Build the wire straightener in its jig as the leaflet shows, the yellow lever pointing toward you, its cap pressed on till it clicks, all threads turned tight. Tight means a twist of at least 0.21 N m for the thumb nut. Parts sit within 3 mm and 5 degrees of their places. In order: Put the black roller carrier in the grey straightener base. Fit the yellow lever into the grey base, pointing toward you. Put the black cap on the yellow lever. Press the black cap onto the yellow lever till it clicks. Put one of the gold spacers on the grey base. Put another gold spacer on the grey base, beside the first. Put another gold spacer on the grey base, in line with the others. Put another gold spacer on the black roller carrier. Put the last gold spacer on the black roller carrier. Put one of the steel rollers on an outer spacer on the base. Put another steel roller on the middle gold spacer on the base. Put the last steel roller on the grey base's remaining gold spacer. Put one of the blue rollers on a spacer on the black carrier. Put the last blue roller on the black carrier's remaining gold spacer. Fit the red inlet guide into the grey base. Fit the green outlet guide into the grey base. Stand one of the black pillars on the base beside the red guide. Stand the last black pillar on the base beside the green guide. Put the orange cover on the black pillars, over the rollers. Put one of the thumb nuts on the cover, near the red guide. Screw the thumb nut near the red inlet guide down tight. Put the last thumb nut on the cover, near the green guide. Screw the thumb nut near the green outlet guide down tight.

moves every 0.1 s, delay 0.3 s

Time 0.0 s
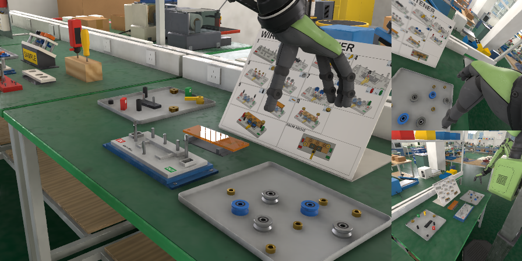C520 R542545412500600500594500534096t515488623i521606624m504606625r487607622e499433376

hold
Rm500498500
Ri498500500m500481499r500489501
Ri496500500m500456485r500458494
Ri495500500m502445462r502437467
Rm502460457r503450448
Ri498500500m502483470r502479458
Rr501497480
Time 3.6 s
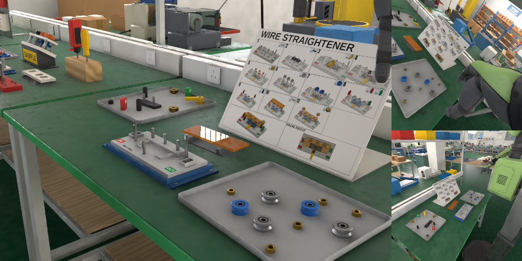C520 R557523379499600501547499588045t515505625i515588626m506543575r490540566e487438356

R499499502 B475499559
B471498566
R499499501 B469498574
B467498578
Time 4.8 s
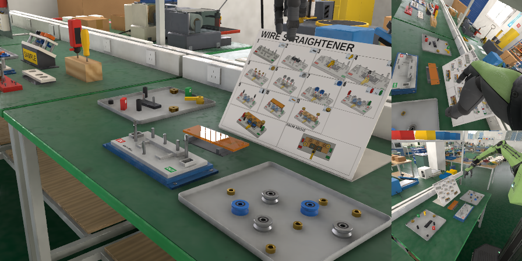C520 R542523452499600501496499600045t515505625i515588626m506543575r490540566e494438396

R501501499 B490499524
R501501499 B496499512
R502501499 B501500508
B505500515
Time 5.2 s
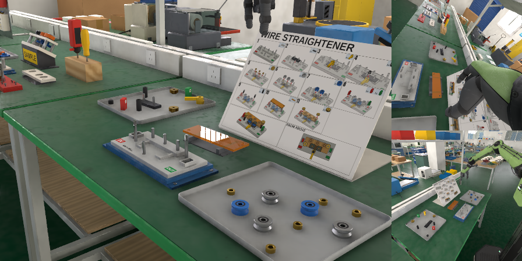C520 R530523470499600500480499598045t515505625i515588626m506543575r490540566e492438407

R500500501 B508500529
B512500542
R498500504 B516500554
B519501564
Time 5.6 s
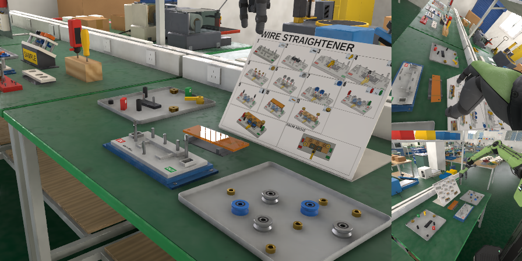C520 R529523476498600501477499597045t515505625i515588626m506543575r490540566e492438411

B521501573
B522501578
R498499501 B523501580
B524502582
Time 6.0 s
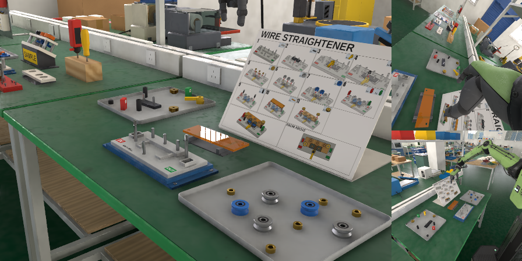C520 R521523508498600500462499592045t515505625i515588626m506543575r490540566e495438435

B524502581
B522501577
R500500500 B520501569
B518501562
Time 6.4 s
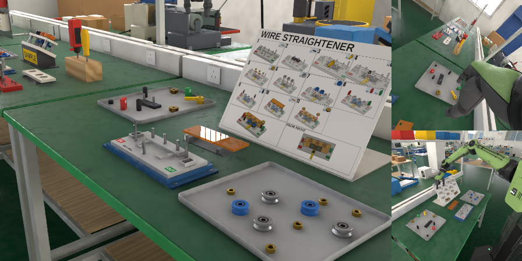C520 R500523550498600500442499581045t515505625i515588626m506543575r490540566e492438472

B515501552
B512501540
R501500499 B508500525
B504500511
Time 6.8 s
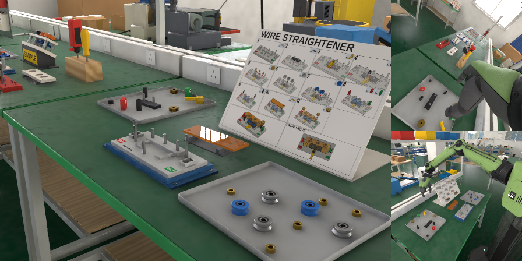C520 R476523581499600499427499569045t515505625i515588626m506543575r490540566e482438504

R503499497
R502499497
hold
hold
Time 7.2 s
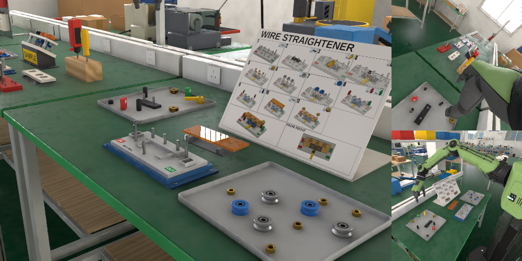C520 R467524591499600499423500564045t515505625i515588626m506543575r490540566e476438517

hold
hold
hold
hold
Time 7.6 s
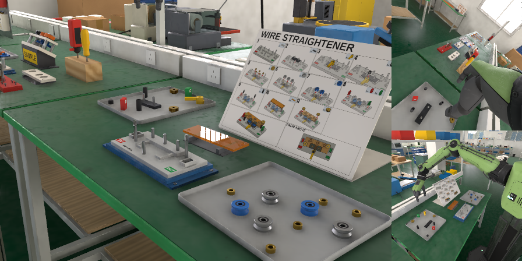C520 R467523590499600499423499564045t515505625i515588626m506543575r490540566e476438517

R500502500
R499506500e500506500
R499511500e500511500
R500515500e500517500
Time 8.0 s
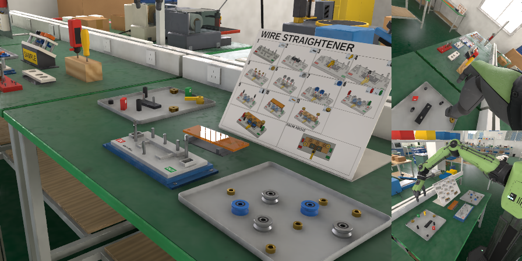C520 R468523590499600499423499564045t515505625i515588626m506543575r490540566e476438517

R500519501e500519500
R500524500e500523500
R500528500e500524500
R500528500e500524500
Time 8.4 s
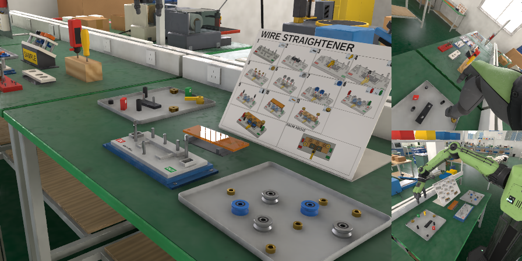C520 R468529589499600499423499564045t515505625i515588626m506543575r490540566e476442517

R500526501e500523500
R500523501e500523500
R499524501e500523500
R499524501e500523500
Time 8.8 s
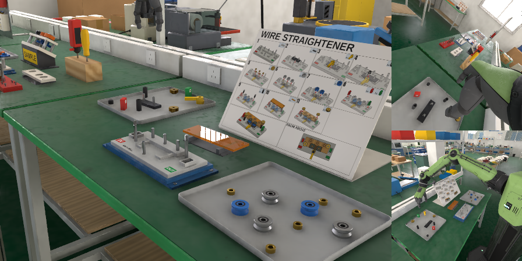C520 R468539589499600499423500564045t515505625i515588626m506543575r490540566e476453517

R500524501e500523500
R500523501e500523500
R500523501e500523500
R500523501e500523500
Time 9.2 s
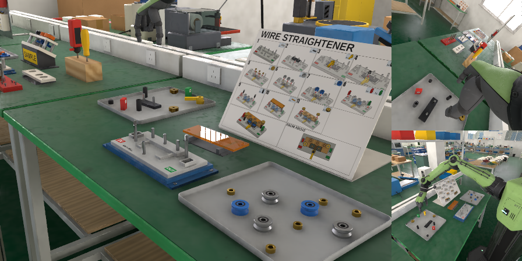C520 R467550589499600499423500564045t515505625i515588626m506543575r490540566e476463517

R500523501e500523500
R500524501e500523500
R500524501e500523500
R500524501e500523500
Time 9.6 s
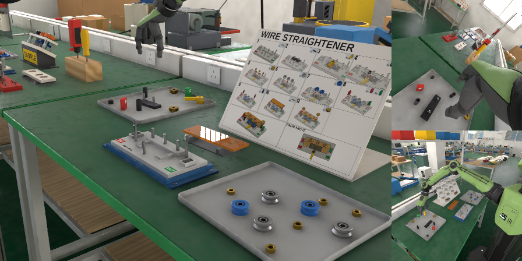C520 R468560589499600500423500564045t515505625i515588626m506543575r490540566e476472517

R500523501e500523500
R500524501e500523500
R499525501e500523500
R499524500e500523500
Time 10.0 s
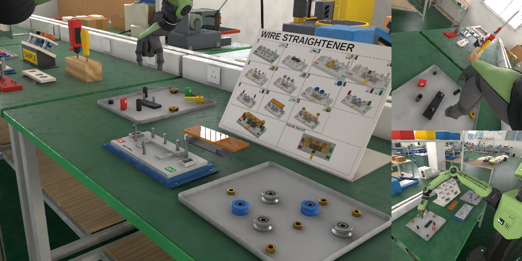C520 R468570589499600500423500564045t515505625i515588626m506543575r490540566e476482517

R500522501e500522500
R500518501e500522500
R500514501e500517500
R500509500e500511500
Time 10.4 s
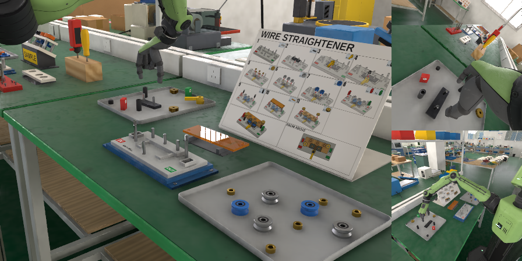C520 R467580589499600499423500564045t515505625i515588626m506543575r490540566e476492517

hold
hold
hold
hold
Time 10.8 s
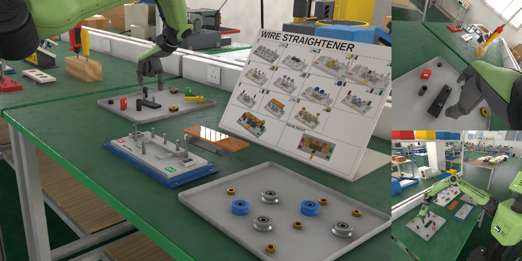C520 R468585590499600499423499564045t515505625i515588626m506543575r490540566e476500517

R499504496499503502500
R498508493498505504500
R498514492498507504500
R498519493499507501500
R498520496500504498500
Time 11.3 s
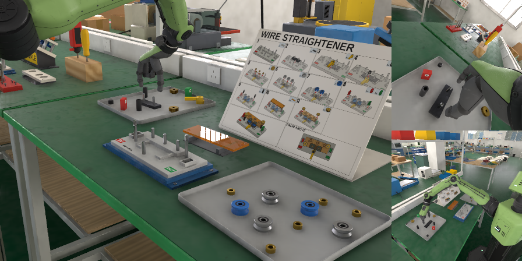C520 R467586589496600498425498566045t515505625i515588626m506543575r490540566e477500516

R498517498501502497500
R498509499
R500503499501500499500
R500500500
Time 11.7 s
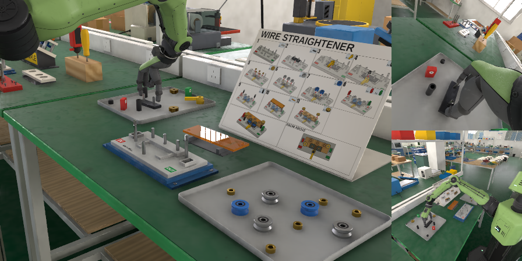C520 R466593586496600498430499571045t515505625i515588626m506543575r490540566e479503515

hold
Rt500503500i500498500
Rt500510500i500490500
Rt500510500
Rt500499500i500501500
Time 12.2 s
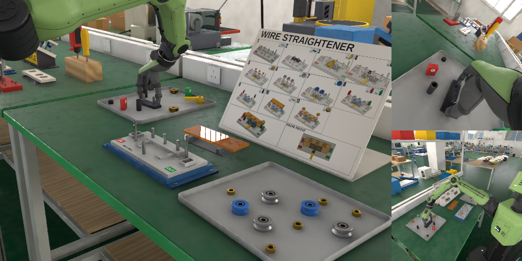C520 R466595586497600499430499572045t515505625i515588626m506543575r490540566e479504515

Rt500503499i500497499m500500499r500500499
Rt500509499i500492499m500500497r500500497
Rt501513499i501488499
Rm500500497r500500497
Rt501514499i501486499m500500497r500500497
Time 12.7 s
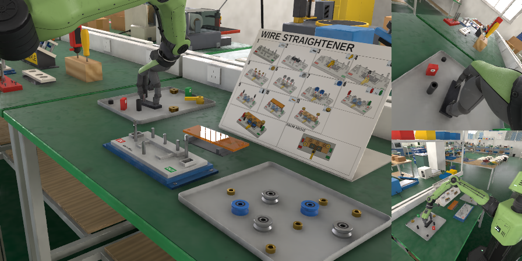C520 R466595586497600499430499572038t515511625i515583626m506543575r490540566e479504515

Rm500500497
Rm500500497r500500497
R500499500500499500500m500500497
R500492500500495501500m500500497r500501497
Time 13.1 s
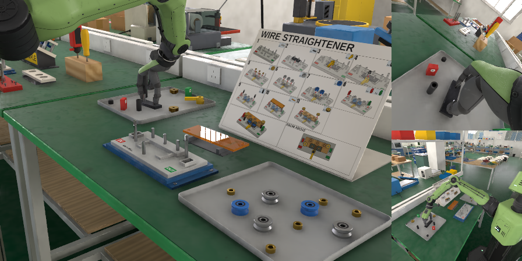C520 R466595586497600499430499572034t515513624i516581625m506543571r490540563e479504515

R497482501500491501500
R486471503500487501500m500500497r500501498
R474464504500484500500
R463463502500482499500
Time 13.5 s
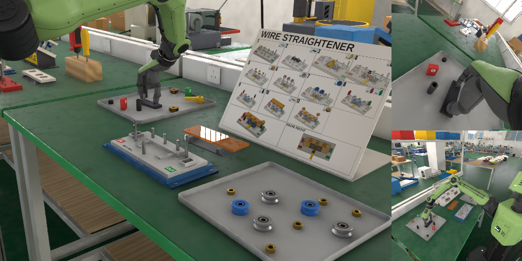C520 R466594586497600499428499570034t515513625i515581626m506544567r490541559e479503515

R458466496500482500500m500501499r500501499
R459470489499482501500
R464472483499483503500
R468476479498484504500
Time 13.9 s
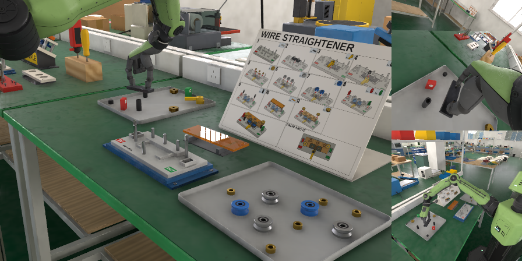C520 R457581588497600498415498552034t515513625i515581626m506544564r490542557e473495518

R472483478498486504500
R481496484498492502500
R491508492499498500500
R497510498
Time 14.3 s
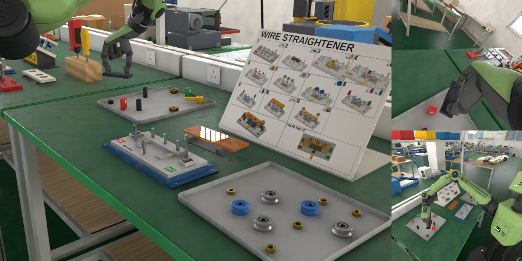C520 R441569582495600496405497530034t515513625i515581626m506545563r490542556e468486518

R500504500500500500500
R500500500
hold
hold
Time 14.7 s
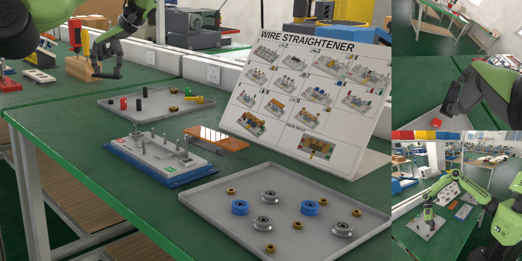C520 R436570578495600494403496523034t515513625i515581626m506545563r490542556e468485518

B493500494
B481500483
B467501469
B456502457
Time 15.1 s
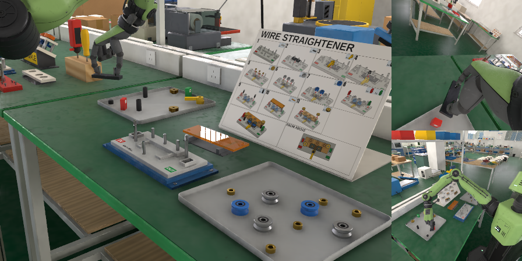C520 R436570578495600494403496523034t515513625i515581626m506545563r490542556e468485518

R501498497 B446503449
R501499499 B439503444
B436503441
B435504440
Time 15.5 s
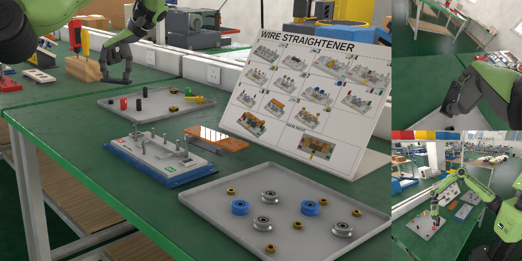C520 R447570561494600495405496531034t515513625i515581626m506545563r490542556e474485498

B438504443
B444503449
B453502459
B463501468
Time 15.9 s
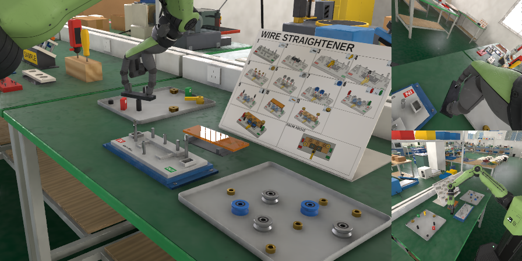C520 R465570526493600496410496544034t515513625i515581626m506545563r490542556e483485454

B476501479
R499500502 B490501490
hold
R499501504
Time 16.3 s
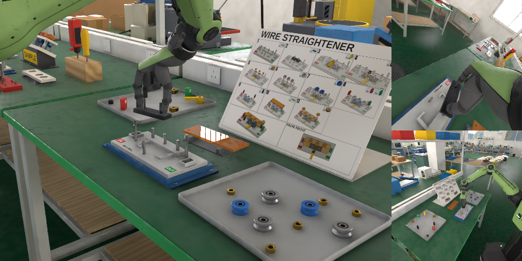C520 R478570486493600497418496557034t515513625i515581626m506545563r490542556e485485419

hold
hold
hold
hold
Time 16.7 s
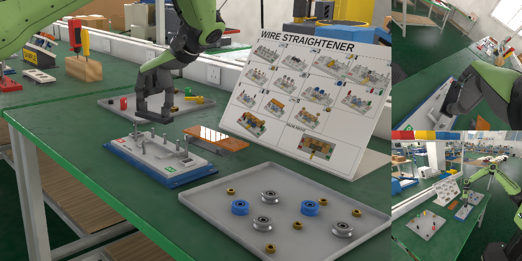C520 R478570483493600497419496559034t515513625i515581626m506545563r490542556e485485414

hold
hold
hold
R499510501500502499500
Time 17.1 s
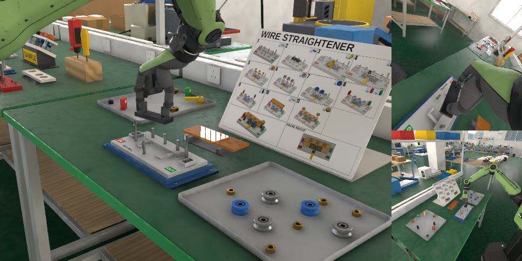C520 R478570482493600497419496559034t515513625i515581626m506545563r490542556e485485414

R499521502501505498500
R499527502501509498500
R500527502501513498500
R499522501500513499500
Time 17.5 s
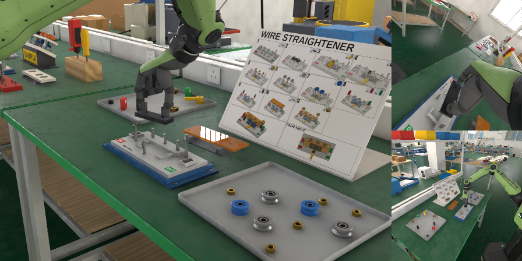C520 R478570482493600497419496559034t515513625i515581626m506545563r490542556e485486415

R499515501501511500500
R500509501501509501500
R500506500500506501500
R500503500500503500500
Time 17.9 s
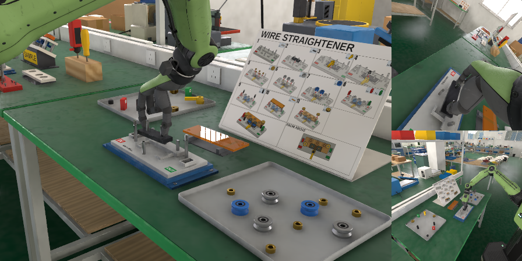C520 R478582483495600498430498571034t515513625i515581626m506545563r490542556e487490414

hold
hold
R500499500
Rt500514498r500501500
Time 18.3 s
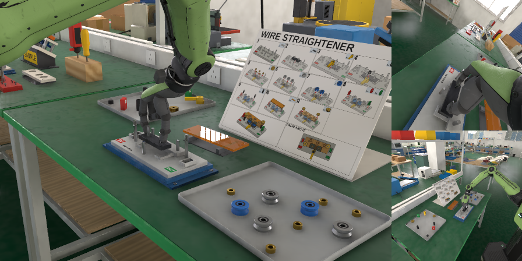C520 R478585483494600499437497578034t515513625i515581626m506545563r490542556e488492413

R500500500
R499502501500501499500
R499504500
R498505500501500498500
R499505500501500498500
R500505500501501498500
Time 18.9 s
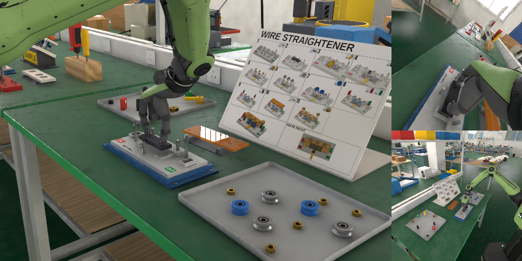C520 R478586483495600500437497578034t515513624i515581626m506545563r490543556e488492413

R500505500500501498500
R499505500500500498500
hold
hold
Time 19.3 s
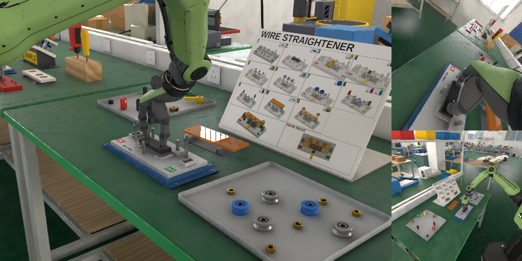C520 R478588483498600501438498578034t515513624i515581626m506545563r490543556e489492413

hold
R500500500t501510499i501489499
Rt500503500i500496500
R500499500t500499500i500501500
Rt500498500i500502500
Rt500497500i500503500
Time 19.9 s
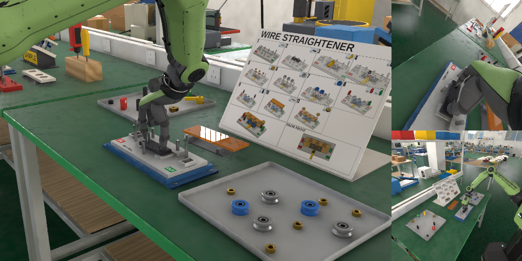C520 R478589484499600500438499578035t514513624i515581626m506545563r490543556e488492414

Rt500496500i500504500
Rt500495500i500504500m500499505r500498504
Rm500500506r500499505
R500499500t501498500m500500506r500499505
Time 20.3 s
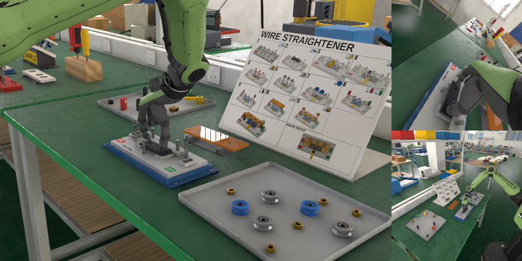C520 R478589484499600500438499578039t514510624i515584626m506545563r490543556e488492414

R500493500500497501500m500500506r500499505
R500486501499493501500m500499505r500499504
R500476501499490502500r500499504
R500469501499487502500
